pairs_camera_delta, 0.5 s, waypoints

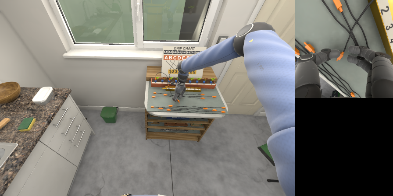R 272 4 1148, 0 68 73, 64 -56 52, 19, tips 0 -21 159, 15 20 160, -15 20 160. Base. Camera 1712, 0 -68 -73

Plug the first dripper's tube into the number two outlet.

position x=+0 y=+2 z=-1 rotation rx=-0.1 ry=+5.4 rz=+5.9 grip=+1 thumb thumb_x=+0 thumb_y=-1 thumb_z=+0 index index_x=+0 index_y=+0 index_z=+0 middle middle_x=+0 middle_y=+1 middle_z=+0 | base forward=+0 left=+0 turn_left=+0.0
